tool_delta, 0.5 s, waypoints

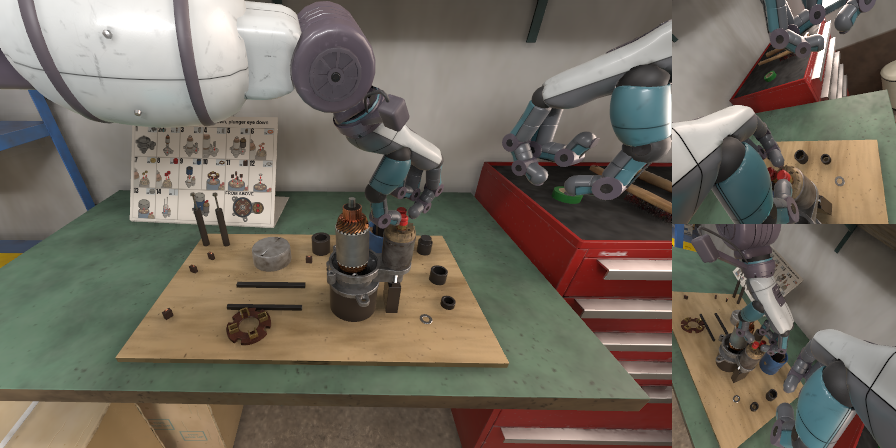R 248 140 309, 0 100 0, -52 0 86, 7, tips 24 39 134, 26 78 136, 9 54 93. L 101 233 395, 1 100 1, -82 1 -57, 10, tips 25 -37 132, 27 -79 134, 9 -56 79. Base. Camera 436, 0 52 86, 100 0 0

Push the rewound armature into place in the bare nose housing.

R500500500t500500500i500500500m500500500 L500500472500500500501t499501501i499499501m500502513 B500500500
